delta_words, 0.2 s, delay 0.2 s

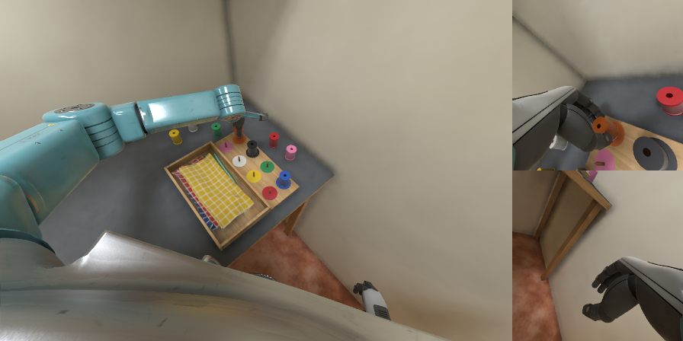R 296 703 -9, 3 100 9, 28 -10 96, 34, tips 15 22 125, 21 71 125, 4 71 126. L -59 518 494, 0 100 0, 10 0 -99, 27, tips 15 -23 124, 21 -64 126, 3 -65 126. Base. Camera 1366, 0 85 53, 100 0 0

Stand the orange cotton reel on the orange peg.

R close 1t500500500i500500500m500500500 L down 11 tipaway 0 close 14t500489498i499508498m500503499 B500500500
